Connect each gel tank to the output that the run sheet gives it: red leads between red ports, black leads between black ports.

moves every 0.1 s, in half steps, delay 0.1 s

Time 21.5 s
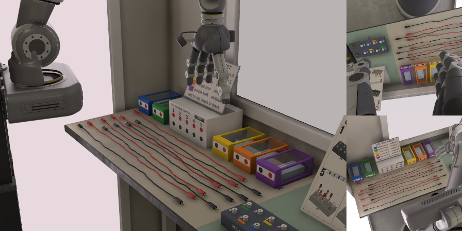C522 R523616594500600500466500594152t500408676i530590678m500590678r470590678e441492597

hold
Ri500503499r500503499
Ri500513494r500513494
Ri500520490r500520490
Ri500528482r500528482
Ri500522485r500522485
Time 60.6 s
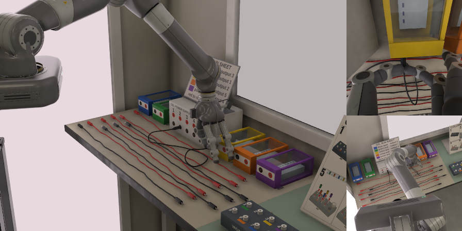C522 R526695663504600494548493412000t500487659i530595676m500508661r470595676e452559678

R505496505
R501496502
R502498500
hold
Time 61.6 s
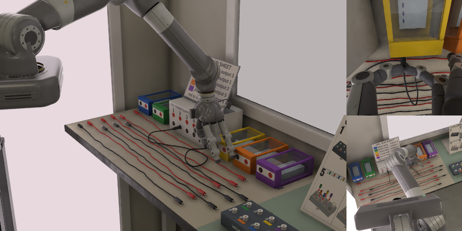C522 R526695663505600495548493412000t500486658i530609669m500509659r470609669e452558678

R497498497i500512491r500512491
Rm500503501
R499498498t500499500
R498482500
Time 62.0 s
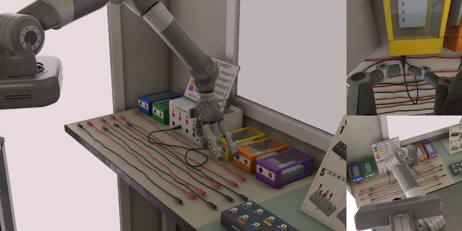C522 R525695663505600495548493412015t500480658i530624657m500518660r470624657e452557678

R499464498500506500500
R494462480500528500500
R490472456502548500500
R495478425501560502500e508496492
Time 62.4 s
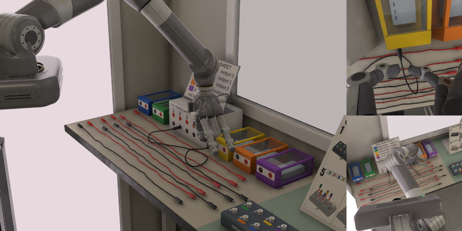C522 R524688660504600494535493406015t500480658i530625657m500518661r470625657e450553678

R504484394501568502500e523506481
R517498377501570502500e543518465
R530506372501570502500e557530452
R546514382502568500500e562546447
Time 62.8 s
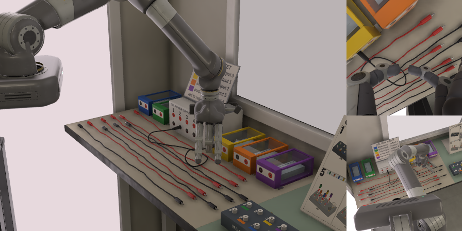C522 R525686640501600494490495401015t500480658i530625657m500518661r470625657e455554674

R558516403502562500500e558554446
R556510437500542500500e543550459
R544506469500520500500
R525502491
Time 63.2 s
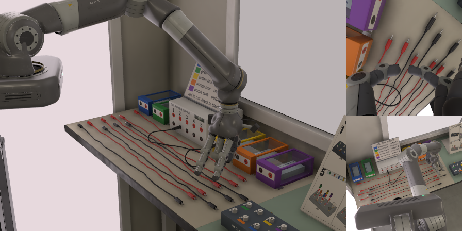C522 R538689618497600496447495415015t500480658i530625657m500518661r470625657e467565662

hold
hold
R500498500
hold
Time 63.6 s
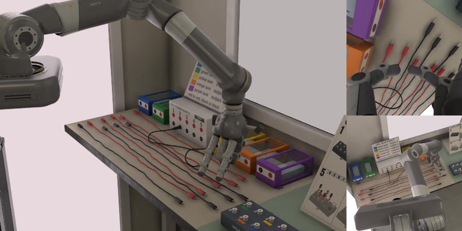C522 R540689617497600496446495416015t500480658i530625657m500518661r470625657e469567661

hold
R500516500
R501532502
R501542502
R500544500
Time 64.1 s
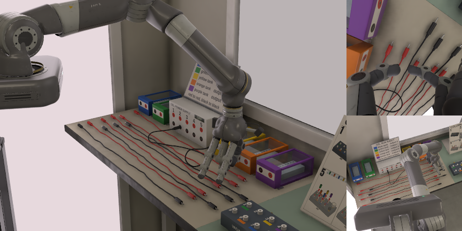C522 R540692618497600496446495416015t500480658i530625657m500518661r470625657e469569660

R499542498
R500536500500500498500
R501530502
R498526500
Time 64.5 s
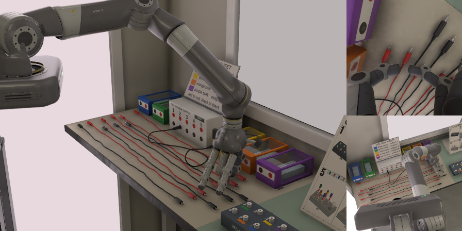C522 R540701618497600497446496416015t500480658i530625657m500518661r470625657e471575659

R500516500
R500504500
hold
hold
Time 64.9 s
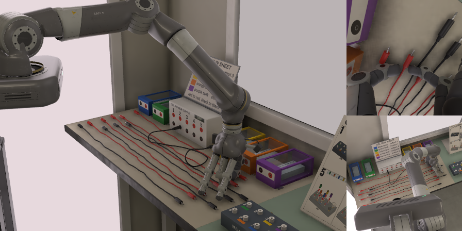C522 R540705618498600497446496416015t500480658i530625657m500518661r470625657e471578658

Rm500500499
Rt500504500m500495499
Rt500505500
Rm500495500
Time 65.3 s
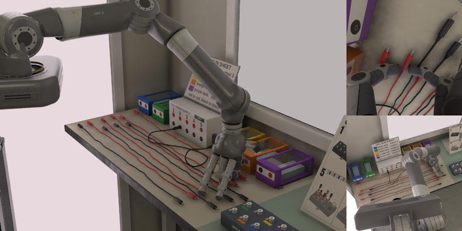C522 R540705618498600497446496416014t500480658i530625657m500517660r470625657e471577658

Rt500504500m500495500
Rm500495500
Rt500500501m500495500
Rt500499500i500499501m500499499r500499501
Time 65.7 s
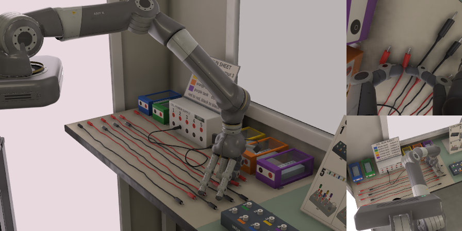C522 R540705618498600497446496416003t500485658i530625657m500511660r470625657e471578658

Rt500501499i500496503m500497498r500496503
R500498500i500495505r500495505
R500484500t500504498i500494505m500496498r500494505
R502466500t500503499i500492506r500492506
